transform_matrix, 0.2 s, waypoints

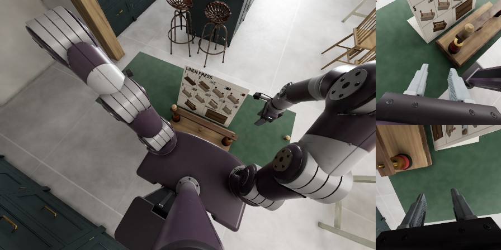R 399 -187 260, -1 0 -100, 100 0 -1, 51. L 235 430 272, 37 -44 -82, -77 -64 0, 42. Base. Camera -9 27 860, 32 16 -93, 45 -89 0
right matrix: 0.003 1.000 -0.009 0.399 1.000 -0.003 0.000 -0.187 0.000 -0.009 -1.000 0.260; gripper: 0.051
left matrix: 0.521 -0.769 0.369 0.235 -0.632 -0.639 -0.438 0.430 0.573 -0.005 -0.820 0.272; gripper: 0.042
base: 0.000 0.000 0.000

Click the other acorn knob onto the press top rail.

right matrix: 0.003 1.000 -0.005 0.416 1.000 -0.003 -0.013 -0.234 -0.013 -0.005 -1.000 0.241
left matrix: 0.522 -0.769 0.368 0.235 -0.633 -0.639 -0.438 0.429 0.572 -0.005 -0.820 0.272
